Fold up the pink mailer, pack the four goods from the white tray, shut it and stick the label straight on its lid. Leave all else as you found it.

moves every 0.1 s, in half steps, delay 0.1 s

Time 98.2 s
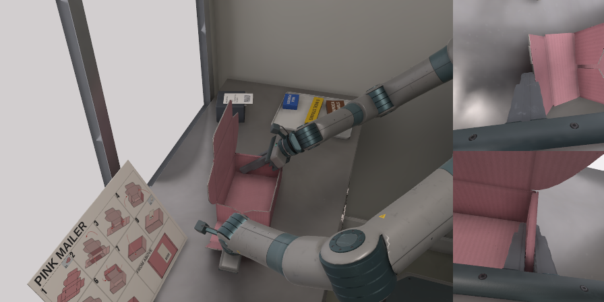C538 R502762555424562519524500597009e622721593 L492758460493584553521449583000e548661369

L509514536528500495500
L507492525517500498500e503522502
L509470521e498496499
L508452523e494476499
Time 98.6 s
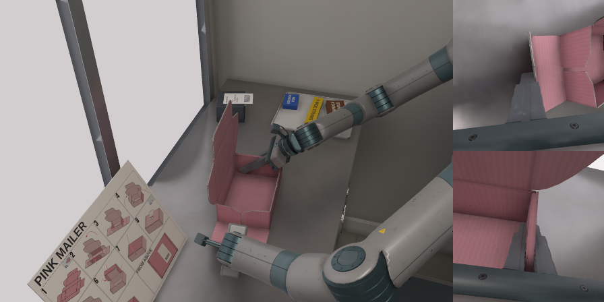C538 R502762555424562519523500597009e622721593 L493760465495576565519436575000e549666369

L508442530502500501510e490468501
L504442537502498504509
L498446547503496506523
L489456554505492512500
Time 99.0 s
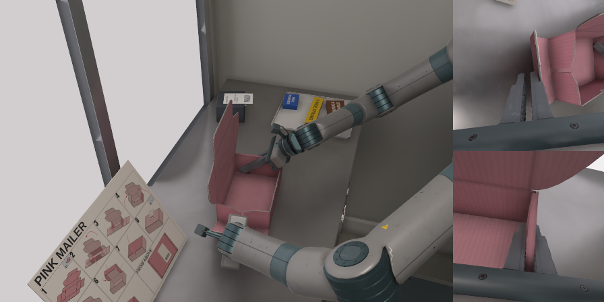C538 R502762556424562519524500597009e622721593 L494752467495575565518436575007e549662368

L483462557505488515540
L483464564506484517525
L487466571505482519518
L491472571505484519500
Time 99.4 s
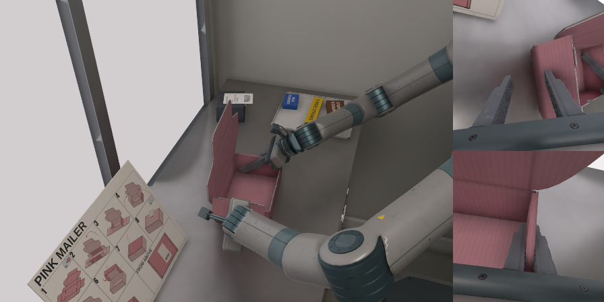C538 R502762556424562519524500597009e622721593 L492746476486573567519436574055e546658370

L499482566504486516500e478496534
L504490560504488514500e492534521
L505498559504488514500e504570514
L502504564503486518500
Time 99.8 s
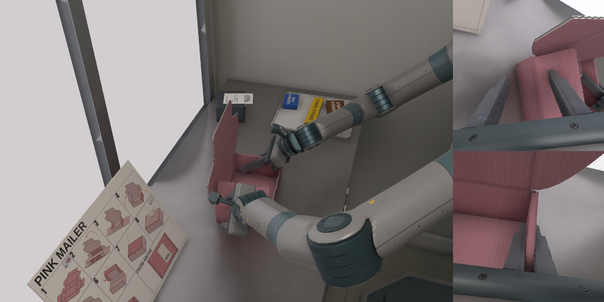C538 R502762555424562518523500597009e622721593 L491743487473570566519436575067e542655375

L498512563499484522500
L491520555490482529500
L485524538481480533496
L481530517473480538500
